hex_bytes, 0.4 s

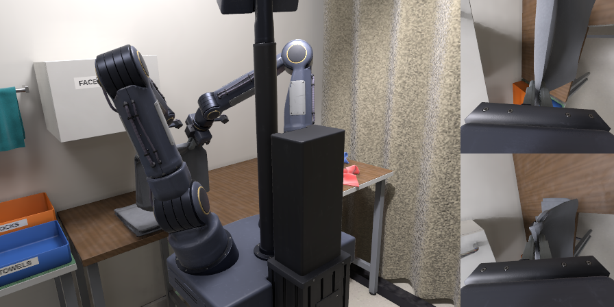R -165 333 1272, -40 71 57, 41 70 -59, 8. L -311 331 1168, -41 71 57, 40 71 -58, 8. Base. Camera 665, -2 28 96, 100 6 0

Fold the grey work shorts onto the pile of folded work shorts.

800800800800800800F48800800800800800800F37800800800
